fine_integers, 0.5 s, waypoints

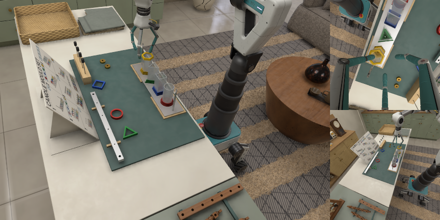R 455 -246 936, 0 1 -100, 99 -11 0, 72, tips 0 -42 199, 37 21 200, -37 21 199. Base. Camera 893 729 1664, -37 -58 -73, -89 44 10
45539,-24584,93636,-23367,-20938,-109,7158,0,-4208,19906,3658,2099,19952,-3663,2117,19903,0,0,0

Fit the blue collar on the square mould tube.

64389,-23675,89169,-27067,-15959,-44,7199,0,-4229,19909,3639,2080,19957,-3691,2143,19906,-3,0,-3
